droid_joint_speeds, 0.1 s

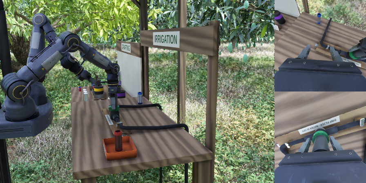R joints -30 62 -7 70 -14 58 44, 539 34 97, 0 0 -100, 16 99 0, 68. L joints -20 11 -8 139 -111 40 -54, 432 237 207, 70 26 -67, 36 -93 0, 68. Torso joints 553. Base. Camera 429 -1528 515, 16 96 -21, 99 -17 -3

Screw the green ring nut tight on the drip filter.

[0.26, -0.01, 0.47, 0.01, -0.47, 0.08, -1.94, 0.38, 0.00, 0.00, 0.00, 0.00, 0.00, 0.00, 0.00, 0.38, 0.000, 0.000, 0.000, 0.00]
